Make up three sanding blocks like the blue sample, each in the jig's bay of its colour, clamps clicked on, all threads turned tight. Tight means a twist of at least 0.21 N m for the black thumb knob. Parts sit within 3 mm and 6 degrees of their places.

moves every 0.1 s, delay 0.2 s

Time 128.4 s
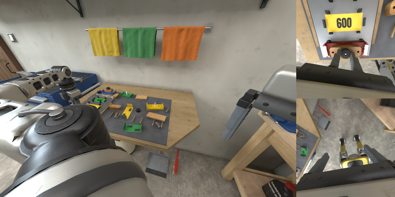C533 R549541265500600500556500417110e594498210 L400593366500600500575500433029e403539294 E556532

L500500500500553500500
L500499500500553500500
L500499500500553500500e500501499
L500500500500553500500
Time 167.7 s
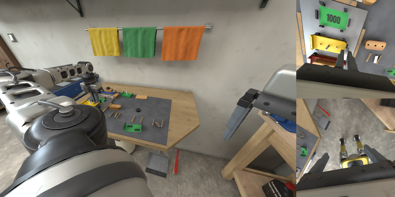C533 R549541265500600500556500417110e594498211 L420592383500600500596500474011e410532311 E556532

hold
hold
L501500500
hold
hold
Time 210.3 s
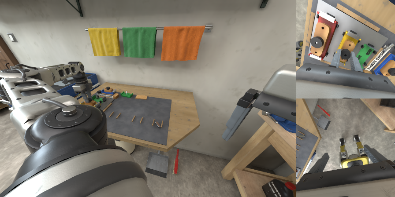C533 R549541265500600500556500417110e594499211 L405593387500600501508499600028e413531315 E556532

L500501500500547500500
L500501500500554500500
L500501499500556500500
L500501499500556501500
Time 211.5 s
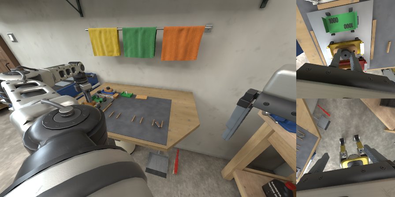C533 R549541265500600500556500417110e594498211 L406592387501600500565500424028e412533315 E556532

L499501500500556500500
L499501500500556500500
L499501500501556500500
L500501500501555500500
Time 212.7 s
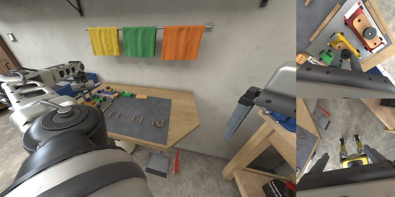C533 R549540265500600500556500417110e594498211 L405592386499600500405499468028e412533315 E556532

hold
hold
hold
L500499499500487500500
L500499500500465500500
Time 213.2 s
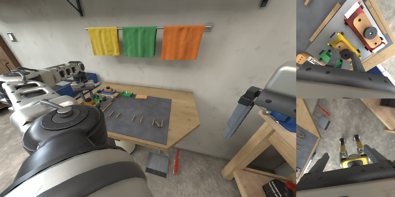C533 R549540265500600500556500417110e594498210 L405592387499600500405499468038e413533315 E556532

L500500500500450500500
L501500500501445500500
L500500500500445500500
L500500500500445500500
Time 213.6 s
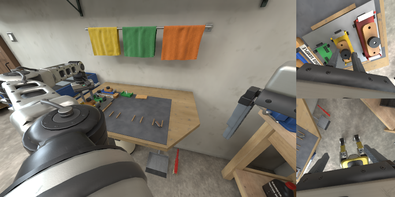C533 R549540265500600500556500417110e594498210 L406592387500600500436500423038e412533315 E556532

L501500500500444500500e499503499
L500500500500444500500
L500501500500444499500
L500501500500444500500
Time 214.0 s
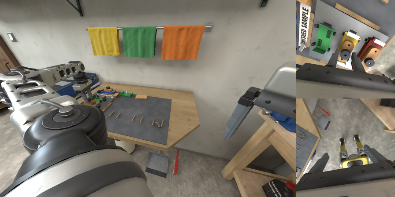C533 R549541265500600500556500417110e594499211 L406593387500600500514500401038e412535315 E556532

L500500500500445500500
L500499500500445500500
L499500500500444500500
L500500500500444500500
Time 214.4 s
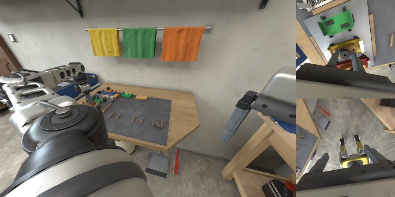C533 R549542265500600500556500417110e594499211 L406594387500600500582500443038e412534315 E556532

L500500500500445500500
L500500500500445500500
L500500500500444500500
L500500500500444500500
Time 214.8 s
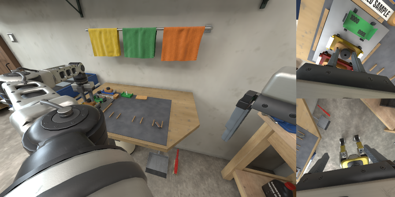C533 R549542265500600500556500417110e594499211 L405594387500600500597500523038e412533315 E556532

L500500500500445500500
L500500500501445500500
L500500500501444500500
L500500500500444499500
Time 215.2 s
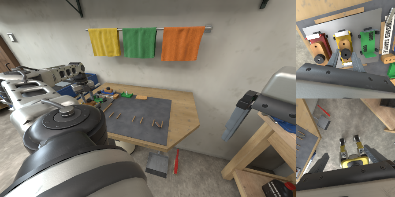C533 R549542265500600500556500417110e594499211 L406594387500600500549500587038e413532315 E556532

L500500500500444499500
L500500500500445500500e500501500
L500500500500445500500
L501500500500444500500
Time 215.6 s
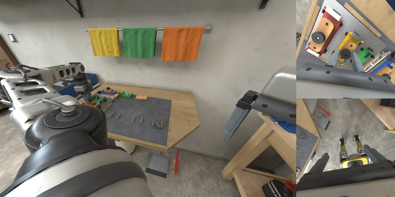C533 R549542265500600500556500417110e594499211 L406594387500600500477500597038e413531315 E556532

L500499500500456500500
L500500500500479500500
L500500500
hold
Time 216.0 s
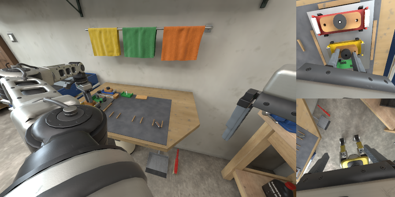C533 R549541265500600500556500417110e594499211 L406593387500600500416500555038e413530315 E556532

hold
L500500500500500500485
hold
hold
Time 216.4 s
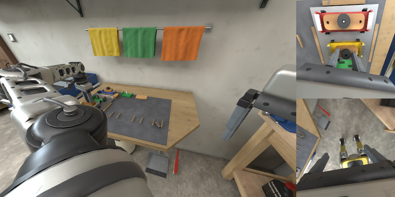C533 R549541265500600500556500417110e594499211 L406593387500600500414500551038e413530315 E556532

hold
L500500500500513500493
L500500500500535500504
L500500500500550500500
L500500500500555500500
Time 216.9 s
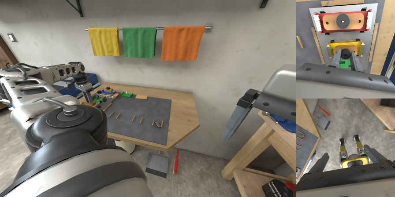C533 R549541265500600500556500417110e594499211 L406593387500600500422500563029e413531315 E556532

L500500500500556500500
L500500500500555500500
L500500500500555500500
L500500500500556500500
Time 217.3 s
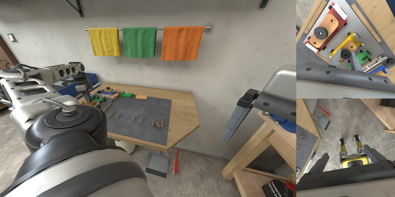C533 R549541265500600500556500417110e594499211 L406593387500600500482500598029e413531315 E556532

L500500500500556500500
L500500500500556500500
L500500500500556500500
L500500500500555500500
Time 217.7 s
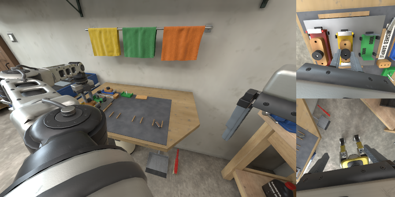C533 R549541265500600500556500417110e594499211 L406593387500600500569500573029e413532315 E556532

L500500500500555500500
L500500500500556500500
L500500500500556500500
L500500500500556500500
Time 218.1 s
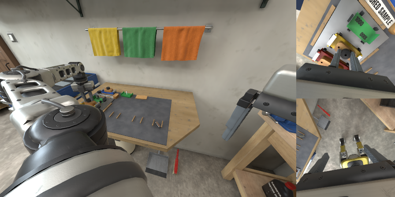C533 R549541265500600500556500417110e594499211 L406593387500600500600500509029e413532315 E556532

L500500500500556500500e500505500
L500500500500555500500
L500500500500555500500
L500500500500556500500
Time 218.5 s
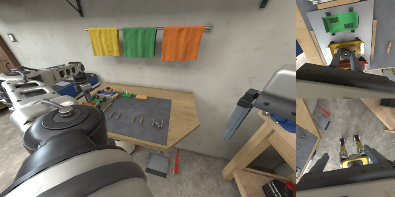C533 R549540265500600500556500417110e594498211 L406592387500600500566500424029e413533315 E556532

L500500500500556500500
L500500500500556500500
L500500500500556500500
L500500500500556500500
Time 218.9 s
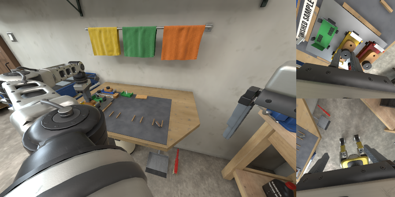C533 R549540265500600500556500417110e594498211 L406592387500600500488500401029e413533315 E556532

L500500500500555500500
L500500500500555500500
L500500500500543500500
L500500500500521500500
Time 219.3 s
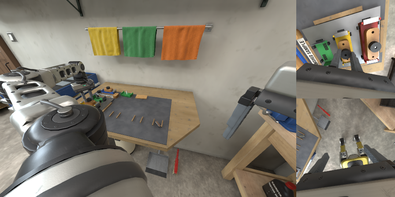C533 R549540265500600500556500417110e594498211 L406592387500600500419500442029e413533315 E556532

L500499500500506500500
hold
hold
hold
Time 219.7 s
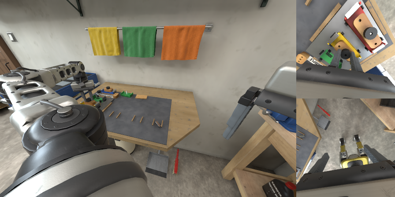C533 R549540265500600500556500417110e594498211 L406592387500600500405500468029e413533315 E556532

L500500500500500500510
L500500500500500500509
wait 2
L500500500500487500500
L500500499500465500500
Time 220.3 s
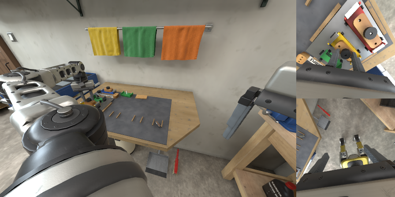C533 R549540265500600500556500417110e594498211 L406592387500600500405500468038e413533315 E556532

L500500500500450500500
L500500500500445500500
L500500500500445500500
L500500500500445500500e499503498
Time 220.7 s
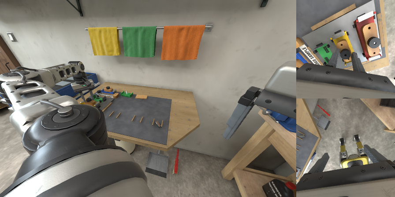C533 R549540265500600500556500417110e594498211 L406592386500600500428500430038e413533315 E556532

L500500500500444500500
L500500500500444500500
L500500500500444500500
L500500500500445500500
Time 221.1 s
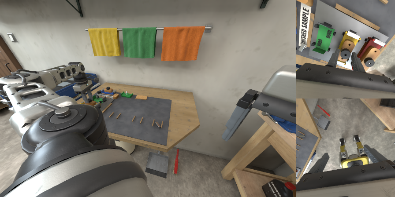C533 R549542265500600500556500417110e594499211 L406594387500600500514500401038e412535315 E556532

L500500500500445500500
L500500500500444500500
L500500500500444500500
L500500500500445500500
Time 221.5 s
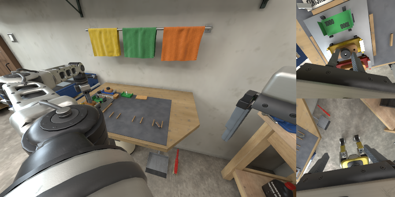C533 R549542265500600500556500417110e594499211 L406593387500600500582500443038e412534315 E556532

L500500500500445500500
L500500500500444500500
L500500500500444500500
L500500500500444500500
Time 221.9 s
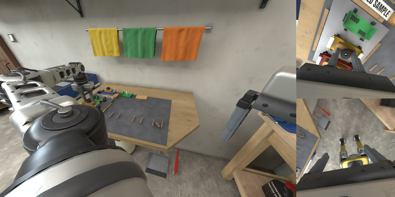C533 R549542265500600500556500417110e594499211 L406593387500600500599500512038e412533315 E556532

L500500500500445500500
L500500500501445500500
L500500500501444500500
L500499500500444499500
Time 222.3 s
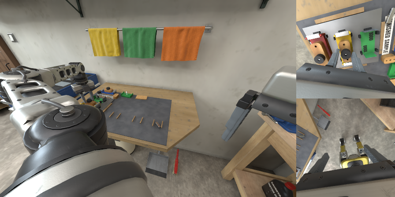C533 R549542265500600500556500417110e594499211 L406594387500600500549500587038e413532315 E556532

L500500500500445499500e500502500
L500500500500445500500
L500500500500444500500
L500500500500444500500
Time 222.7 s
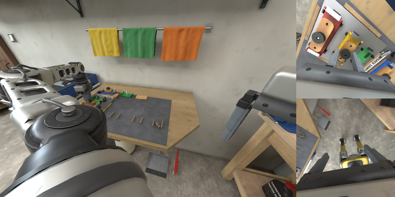C533 R549541265500600500556500417110e594499211 L405593386500600500468500595038e413531315 E556532

L500500500500457500500
L500500500500479500500
hold
L500500500
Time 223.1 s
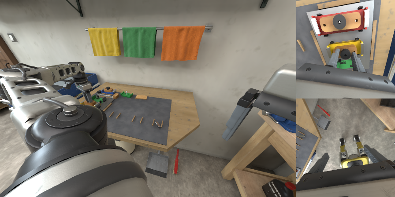C533 R549541265500600500556500417110e594498211 L405593386500600500416500555038e413530315 E556532

hold
L500500500500500500485
hold
hold
hold
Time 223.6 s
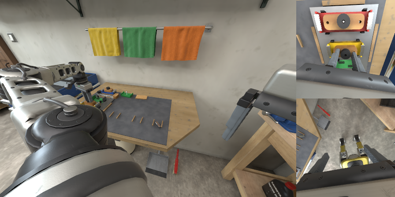C533 R549541265500600500556500417110e594498211 L406593387500600500414500551038e413530315 E556532

L500500500500513500500
L500500500500535500493
L500500500500550500504
L500500500500555500500
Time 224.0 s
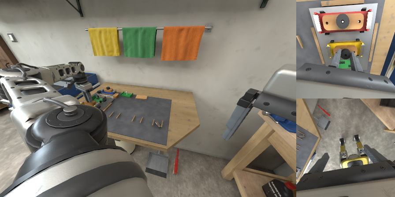C533 R549541265500600500556500417110e594498211 L406593387500600500418500557029e413530315 E556532

L500500500500556500500
L500500500500555500500
L500500500500555500500
L500500500500556500500
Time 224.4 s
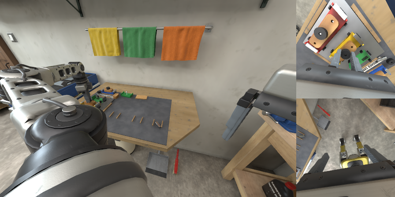C533 R549541265500600500556500417110e594498211 L405593387500600500482500598029e413531315 E556532

L501500500500556500500
L501500500500556500500
L500500500500556500500
L500500500500555500500
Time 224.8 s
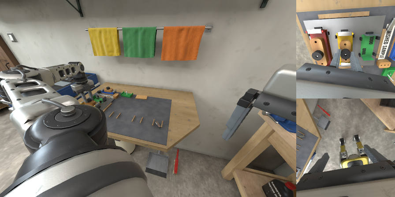C533 R549541265500600500556500417110e594498211 L406593387500600500561500579029e413532315 E556532

L500500499500555500500
L500500499500556500500
L500500499500556500500
L500500500500556500500
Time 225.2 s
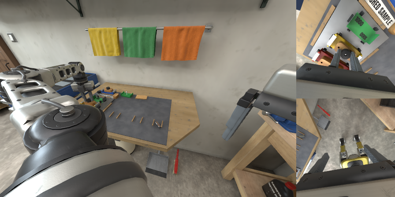C533 R549541265500600500556500417110e594498211 L406593387500600500600500509029e413532315 E556532

L500500500500556500500
L500500500500555500500
L500500500500555500500
L500500500500556500500e500505500
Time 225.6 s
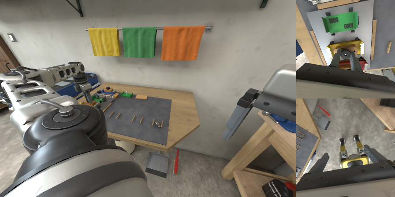C533 R549541265500600500556500417110e594498211 L406593387500600500566500424029e412533315 E556532

L499500500500556500500
L499499500500556500500
L500500500500556500500
L500500500500555500500
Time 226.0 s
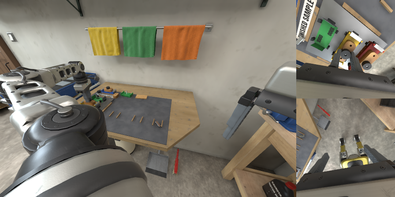C533 R549540265500600500556500417110e594498210 L405592387500600500488500401029e413533315 E556532

L500499500500555500500
L500499500500556500500
L500500500500544500500
L500500500501521500500
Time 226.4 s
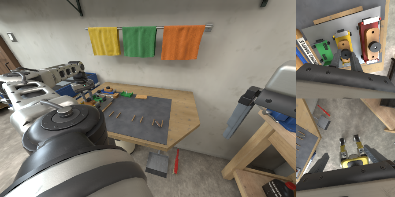C533 R549540265500600500556500417110e594498210 L405592387500600500419500442029e413533315 E556532

hold
hold
L501499500500500500510
L501499500500500500509
